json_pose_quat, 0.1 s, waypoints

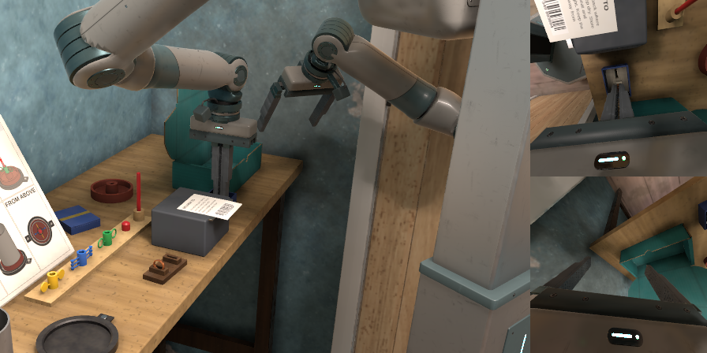R 505 -133 150, 55 -12 -83, 21 98 0, 128. L 463 84 38, 0 0 -100, 85 52 0, 4. Base. Camera -508 824 575, 69 -61 -37, -64 -76 6
{"right": {"position": [0.505, -0.133, 0.150], "rotation": [0.293, 0.103, 0.950, -0.033], "gripper": 0.128}, "left": {"position": [0.463, 0.084, 0.038], "rotation": [0.001, -0.489, -0.873, 0.002], "gripper": 0.004}, "base": [0.000, 0.000, 0.000]}

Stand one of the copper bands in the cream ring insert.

{"right": {"rotation": [0.291, 0.103, 0.950, -0.033]}, "left": {"position": [0.463, 0.083, 0.033], "rotation": [-0.001, -0.487, -0.873, -0.003]}, "base": [0.001, 0.000, -0.001]}
